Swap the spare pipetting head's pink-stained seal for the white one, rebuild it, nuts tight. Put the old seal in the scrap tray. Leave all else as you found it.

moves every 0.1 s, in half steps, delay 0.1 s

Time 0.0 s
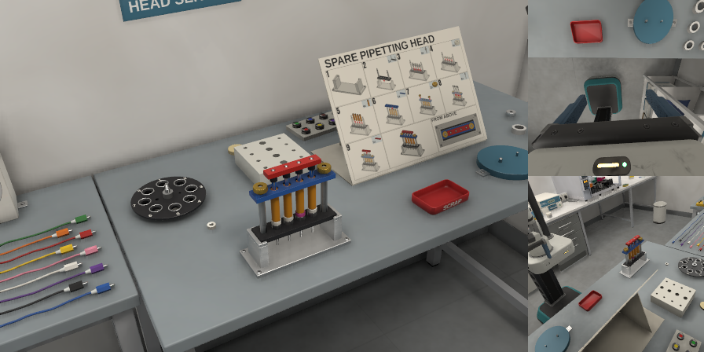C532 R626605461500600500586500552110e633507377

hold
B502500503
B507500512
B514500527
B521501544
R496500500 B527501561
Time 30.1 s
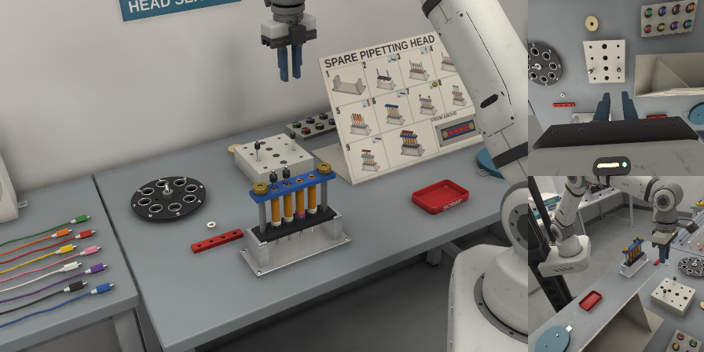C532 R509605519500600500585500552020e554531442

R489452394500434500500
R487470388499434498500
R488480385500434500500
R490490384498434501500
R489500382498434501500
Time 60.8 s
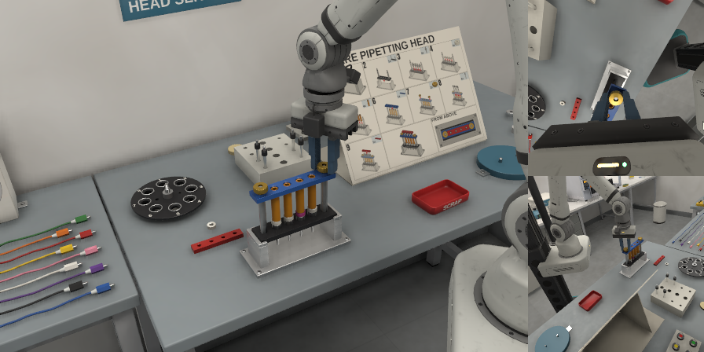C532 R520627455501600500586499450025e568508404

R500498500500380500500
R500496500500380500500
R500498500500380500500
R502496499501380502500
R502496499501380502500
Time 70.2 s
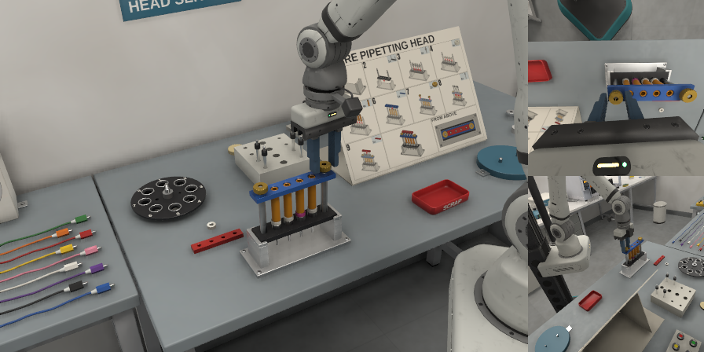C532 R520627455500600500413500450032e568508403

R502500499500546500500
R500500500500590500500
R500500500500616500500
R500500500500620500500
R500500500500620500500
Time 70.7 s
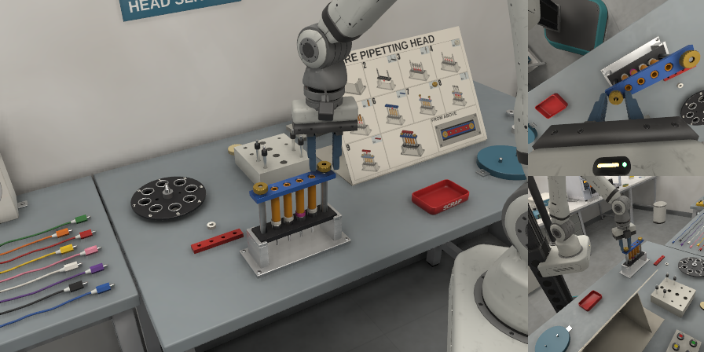C532 R520627455500600500400500509032e569508403

R500500500500620500500
R500500500500620500500
R500500500500620500500
R500500500500620500500
R500500500500620500500
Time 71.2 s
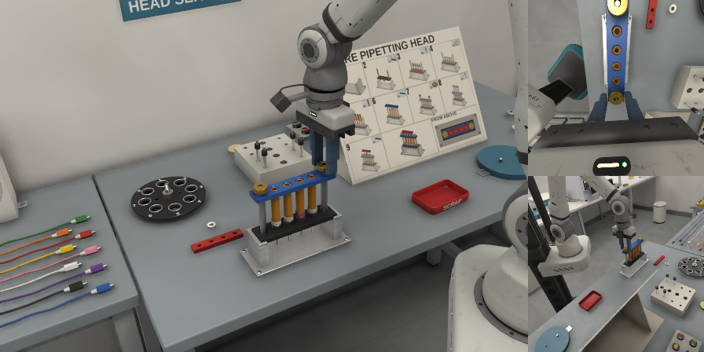C532 R520627455500600500457500590032e569508403

R500500500500620500500
R500498500500620500500
R500498500500622500500
R500500500500622500500
R500500500500620500500
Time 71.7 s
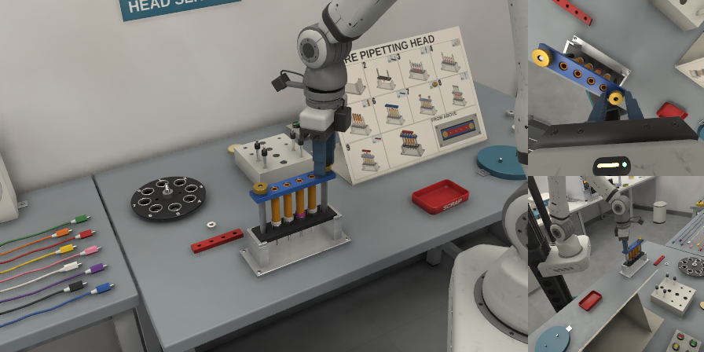C532 R520627455500600500556500583032e569508403

R500500500500620500500
R500500500500620500500
R500500500500620500500
R500500500498620501500
R500500500501620502500
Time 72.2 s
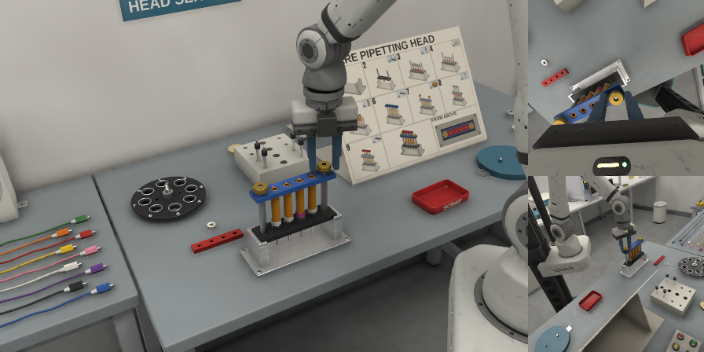C532 R520627455501600500600499493032e568508403

R502500499500620500500
R500498500500620500500
R500498500500622500500
R500500500500622500500
R500500500500620500500
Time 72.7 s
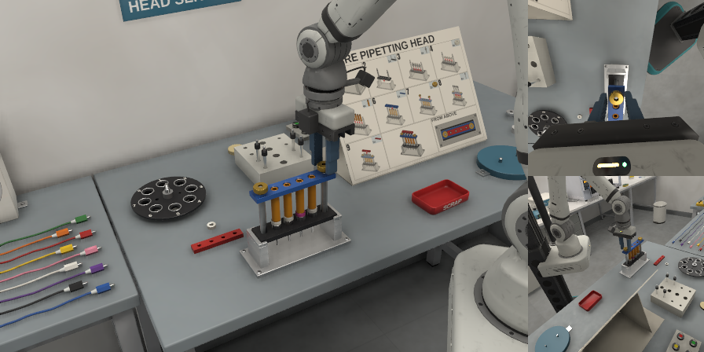C532 R520627455501600500544499410032e568508403

R500500500500620500500
R500500500500620500500
R502500499500612500500
R500500500500574500500
hold
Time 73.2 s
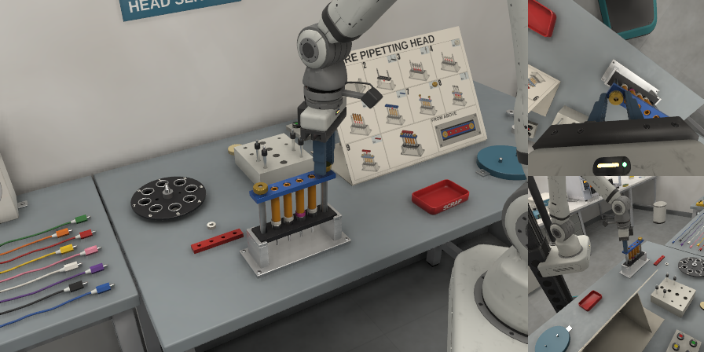C532 R521627455500600499449500414032e568508403

R500500500500506500500
R500500500500500500488
hold
hold
hold
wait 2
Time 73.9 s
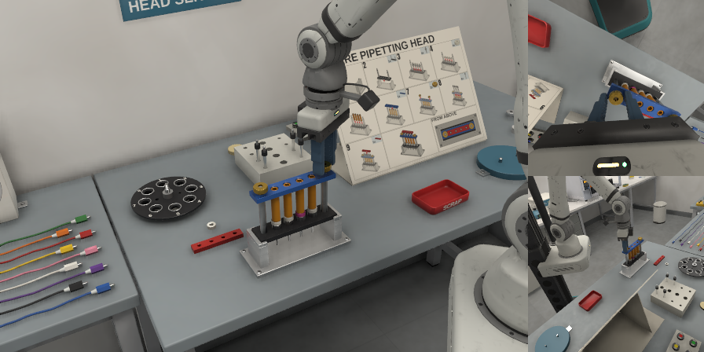C532 R520627455500600499444500417032e568508403

hold
hold
R500498500500500500492
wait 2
R500498500501454502500
R500498500501408502500
R500498500500382500500
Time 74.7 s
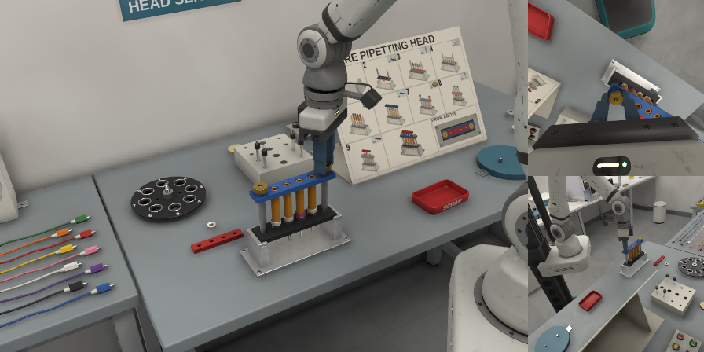C532 R520627455500600500461500408025e568508403

R500498500500380500500
R500498500500380500500
R502498499500380500500
R500498500500380500500
R500498500500380500500
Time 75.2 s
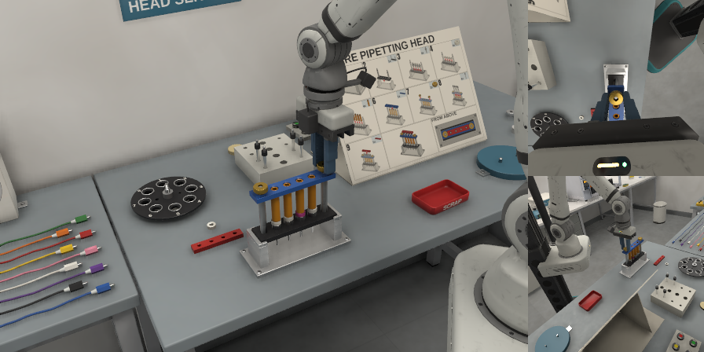C532 R520627455500600499559499419025e568508403

R500498500500378500500
R500498500500378500500
R500498500500380500500
R500498500501380502500
R500498500501380502500
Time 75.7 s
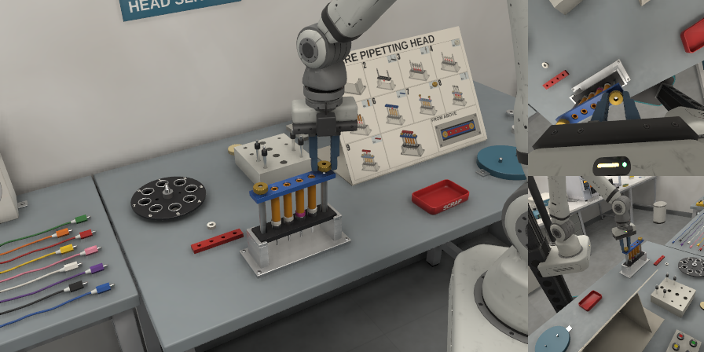C532 R520627455501600499599500510025e568508403

R500498500500380500500
R500498500500380500500
R500498500500380500500
R502498499500380500500
R502498499500378500500
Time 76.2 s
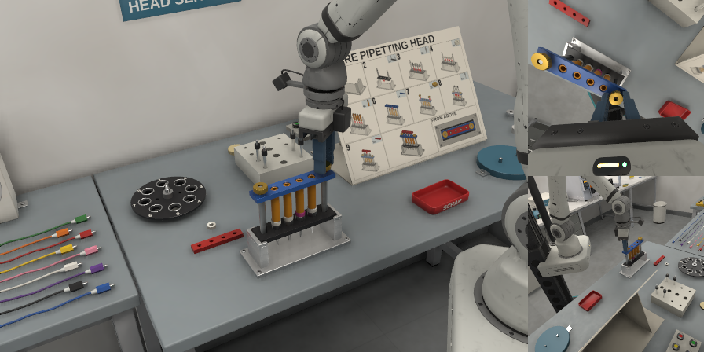C532 R520627455500600500542500591025e569508403

R502498499500378500500
R500498500500380500500
R500498500500380500500
R500498500500380500500
R500498500500380500500
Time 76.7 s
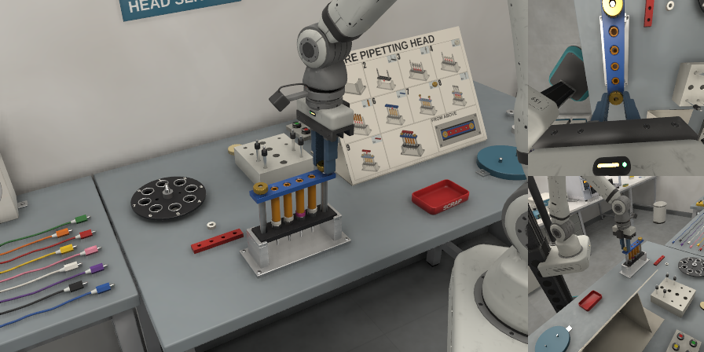C532 R520627455500600500442500582025e569508403

R500498500500380500500
R500498500500378500500
R500498500500378500500
R500498500500380500500
R500498500500388500510
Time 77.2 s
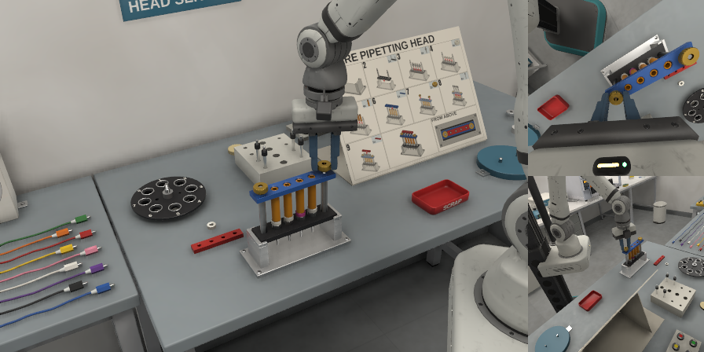C532 R520627455500600500400500491025e569508403

R500498500500426500507
R500498500500468500500
R502500499
R502500499500508500500
R500500500500544500500
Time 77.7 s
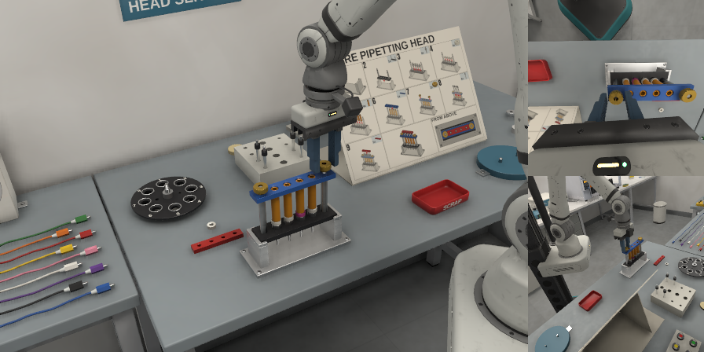C532 R520626455500600500413500450032e569508403

R500500500500586500500
R500500500500610500500
R500500500500614500500
R500500500500614500500
R500500500500616500500
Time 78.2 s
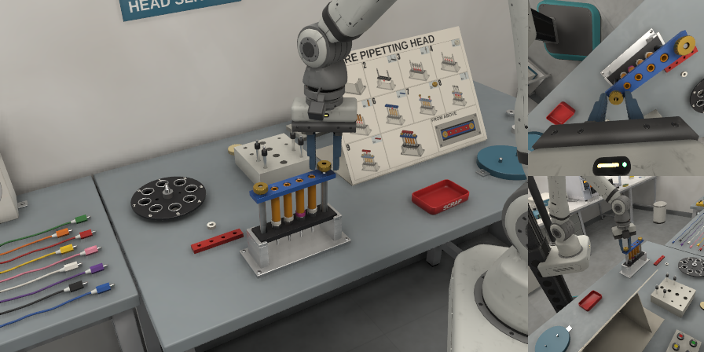C532 R520626455500600500403500525032e569508403

R500500500500616500500
R500500500500614500500
R500500500500614500500
R500500500500614500500
R500498500500616500500
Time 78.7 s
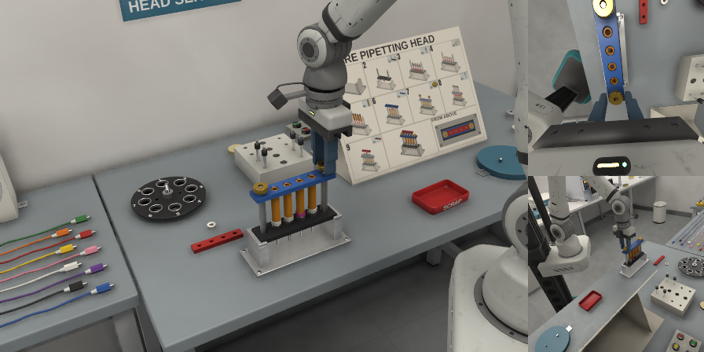C532 R520627455500600500469500595032e569508403

R500498500500616500500
R500500500500616500500
R500500500500614500500
R500500500500614500500
R500500500500614500500
